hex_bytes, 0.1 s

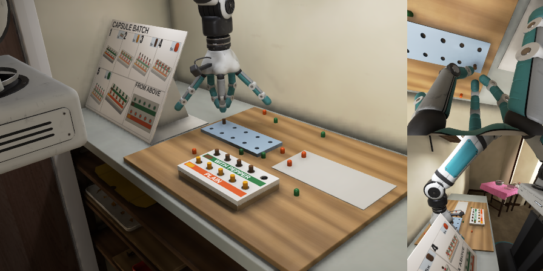R 21 376 1009, 0 100 0, 4 0 100, 18, tips 0 -17 147, 113 -37 129, 10 14 147, -10 14 147, -113 -37 129. Base. Camera 451, -3 41 91, 100 8 0

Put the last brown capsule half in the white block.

803802821800800800E21800800800800800800800800800800800800800800800800800800
